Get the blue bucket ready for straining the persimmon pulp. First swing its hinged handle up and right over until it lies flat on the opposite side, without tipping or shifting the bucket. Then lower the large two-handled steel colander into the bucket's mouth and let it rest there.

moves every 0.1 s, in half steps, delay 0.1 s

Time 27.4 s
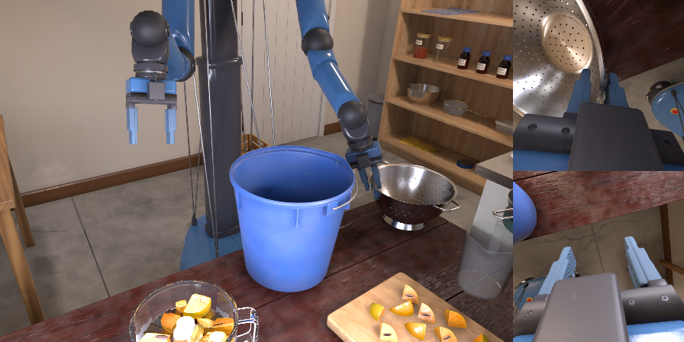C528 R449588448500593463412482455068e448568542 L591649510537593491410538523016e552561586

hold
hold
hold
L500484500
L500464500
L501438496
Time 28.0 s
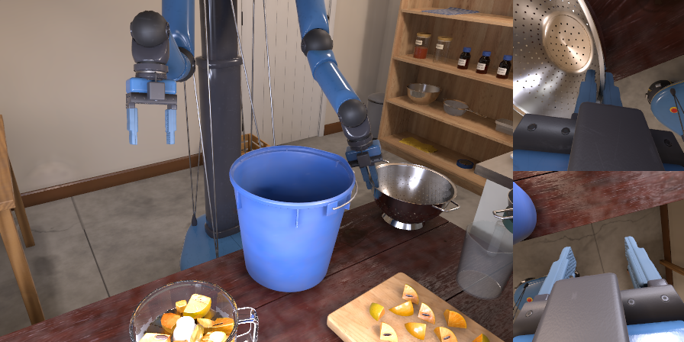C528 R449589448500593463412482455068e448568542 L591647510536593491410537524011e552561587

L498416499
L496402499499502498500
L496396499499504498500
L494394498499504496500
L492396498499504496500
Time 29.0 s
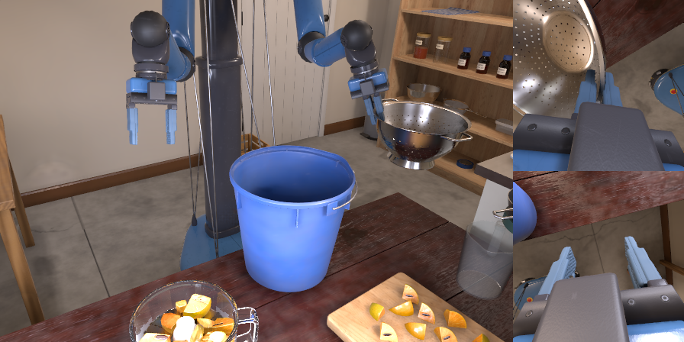C528 R449589448500593463412482455068e448568542 L586594508535593488413537531011e550564591

L439420474499518498500
L425436464499522498500
L416454459499522498500
L410468458499522498500
L407478455499524498500
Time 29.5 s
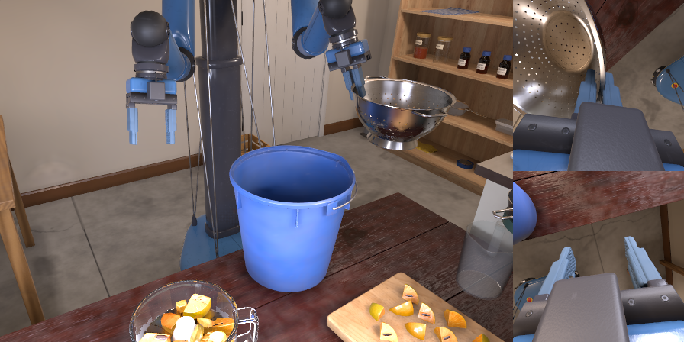C528 R449589448500593463412482455068e448568542 L566577499532593482420537547011e544559582

L405486454499524498500
L405492454496522499500
L407496455496522499500
L407500455499522498500
L406504457499522498500
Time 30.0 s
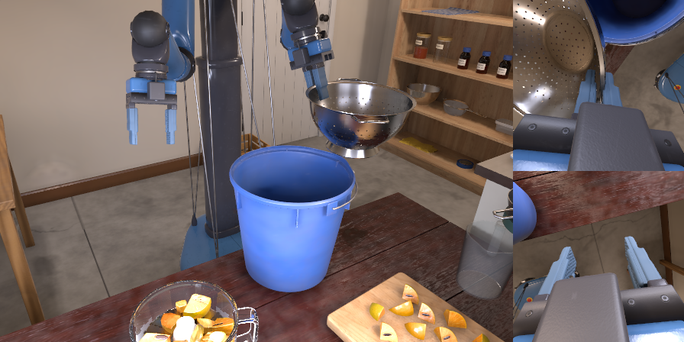C528 R449589448500593463412482455068e448568542 L540575486527593475433537564011e534553575

L408508457496524499500
L416514459496524499500
L425520464498522499500
L443524473498518499500
L460526480496514499500
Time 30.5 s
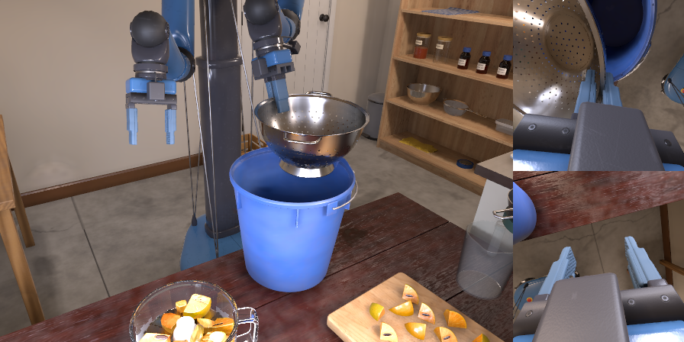C528 R449589448500593463412482455068e448568542 L517580475521593470448537577011e524545569

L478522490496508499500
L491514495498504499500
L496506499
hold
L502498501497500497500
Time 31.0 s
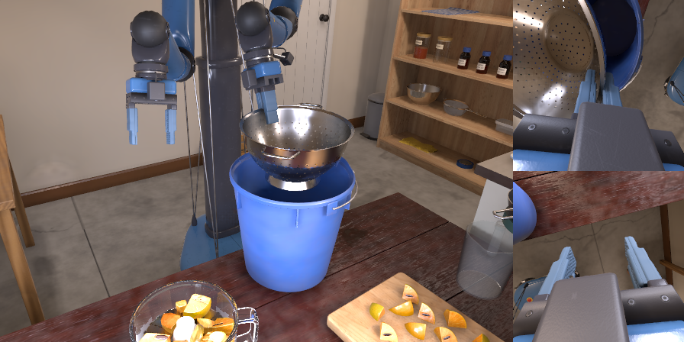C528 R449589448500593463412482455068e448568542 L512585473519593469453537580011e522543568

hold
L499496502496500499500
hold
hold
L500496500497500497500
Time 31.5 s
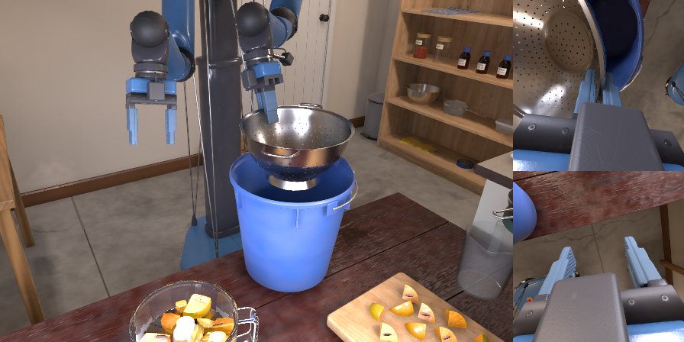C528 R449589448500593463412482455068e448568542 L512586473519593468453537580011e522544568

hold
L500504500
L500518500496502499500
L499536502
L499556502
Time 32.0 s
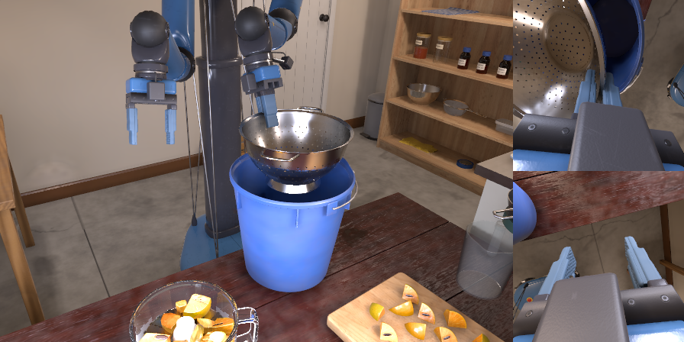C528 R449589448500593463412482455068e448568542 L512589473520592467454539580011e522544569

L499562502
L499556502
L499548502496502499500
L499540502
L499532502499500498500
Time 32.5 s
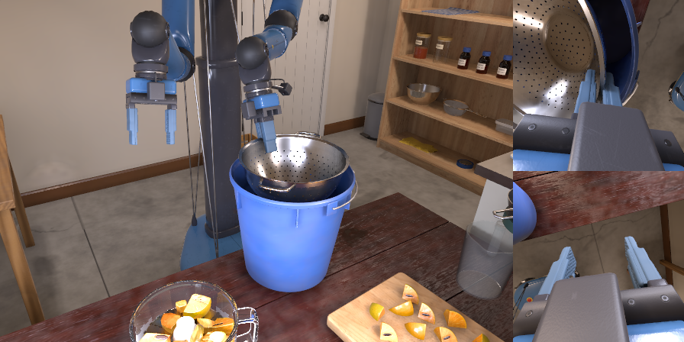C528 R449589448500593463412482455068e448568542 L512605473519592466455539580011e522546570

L500524500
L500518500
L500514500
L500508500
hold
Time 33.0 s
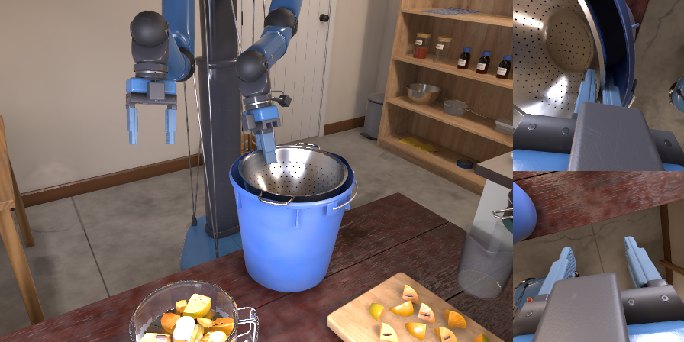C528 R449589448500593463412482455068e448568542 L512611473520592466455539580011e521544569

hold
hold
L501502502502500501510
L501502502502500501507
hold
L500500500
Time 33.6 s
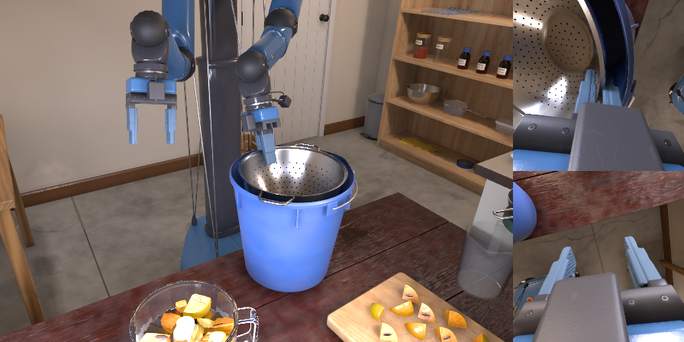C528 R449588448500593463412482455068e448568542 L512612473519592466454539580013e522545569

hold
L497490503
L495478509
L492460514
L490446520500500500540
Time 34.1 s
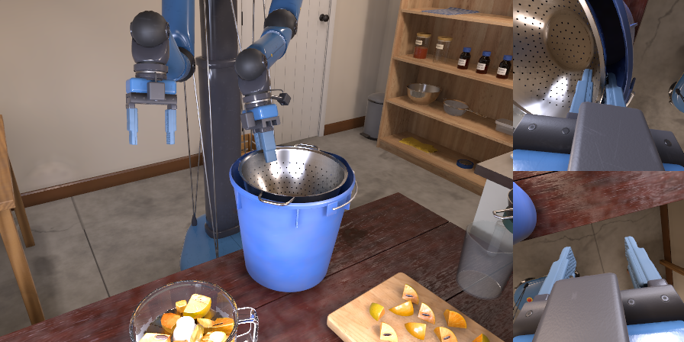C528 R449589448500593463412482455068e448568542 L511610474519592466454539580018e521546570

L488436526500500500540
L489432530499500502540
L503438540497506512540
L518450553495510524540
L528466554495512526540
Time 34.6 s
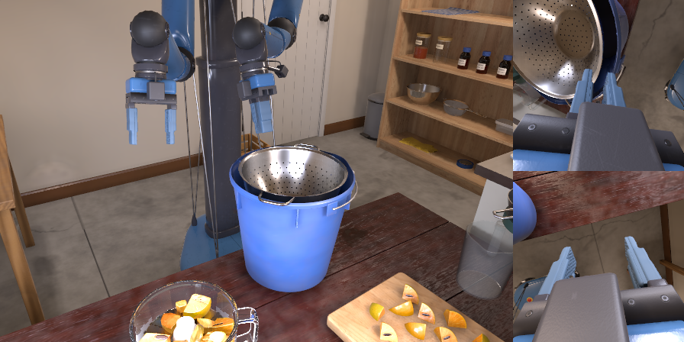C528 R449589448501593463412483455068e448568542 L509593482515592464455538580018e523554578

L527476545493512523540
L522486533497508518540
L515492521499504512540
L505496510498502506527
hold
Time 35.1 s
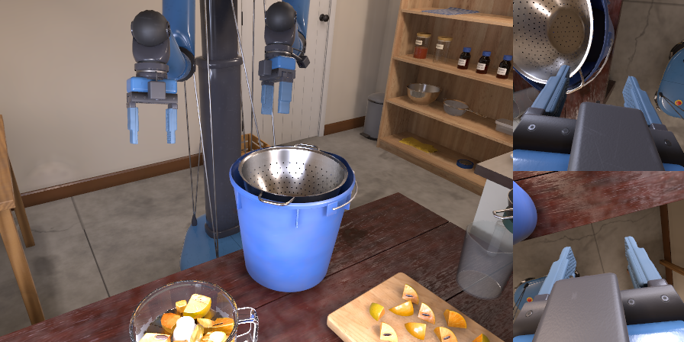C528 R449588448500593463412482455068e448568542 L516586493494591460455533583081e532563589

R500500500
hold
hold
hold
hold
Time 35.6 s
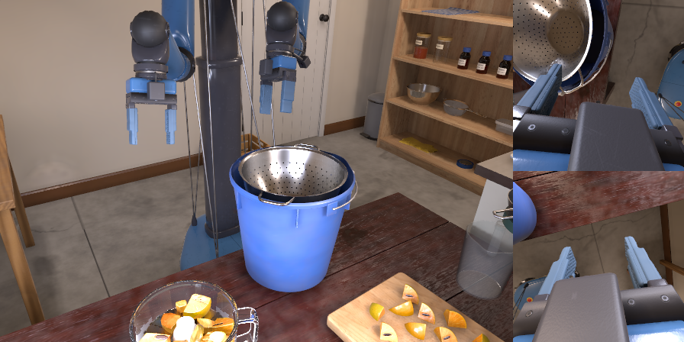C528 R449589448500593463412482455068e448568542 L515586493494591460455533583093e532564589

hold
hold
L502498501
hold
hold
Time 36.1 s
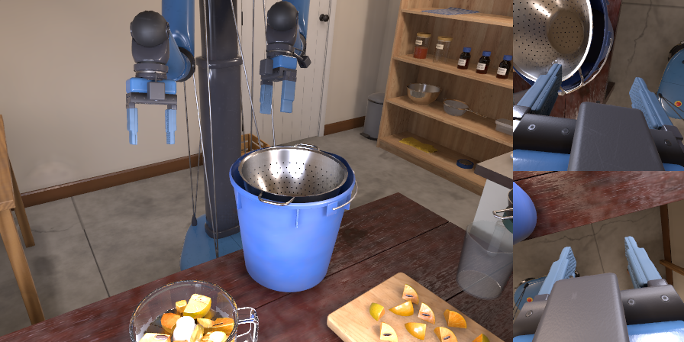C528 R449589448500593463412482455068e448568542 L516586493494591460455533583093e532564589

hold
hold
hold
hold
hold
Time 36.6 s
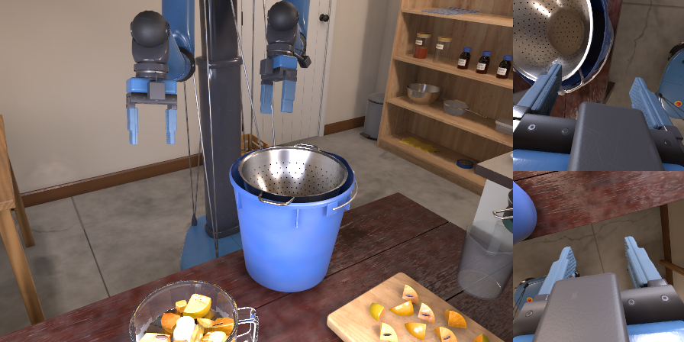C528 R449589448500593463412482455068e448568542 L516586493494591460455533583093e532564589

hold
hold
hold
hold
hold
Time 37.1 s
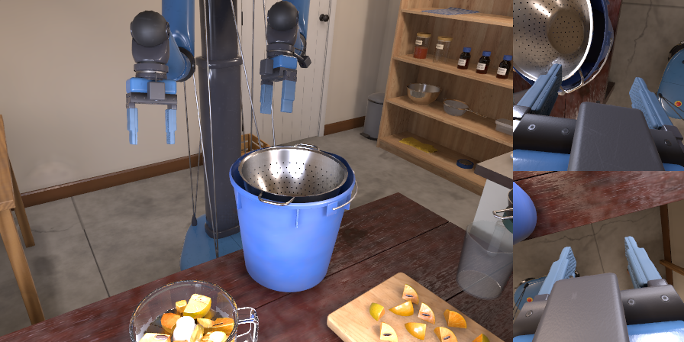C528 R449589448500593463412482455068e448568542 L516586493494591460455533583093e532564589

done
